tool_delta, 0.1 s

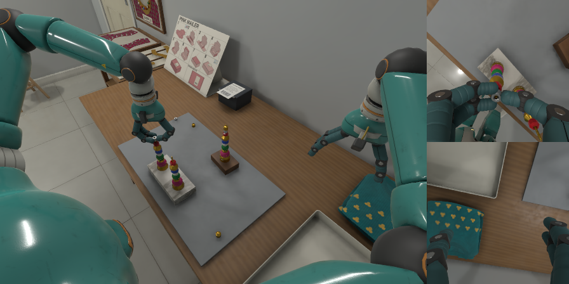R 307 418 346, -1 100 1, -80 -1 59, 126, tips 0 -75 146, 12 74 147, -12 74 147. L -182 477 487, 0 100 0, 99 0 -12, 3, tips 0 12 129, 12 -8 130, -12 -8 130. Base. Camera 642, -1 71 71, 100 2 0

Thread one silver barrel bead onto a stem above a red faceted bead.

R500500500 L500500507500500500498t500499499i500499499m500500499
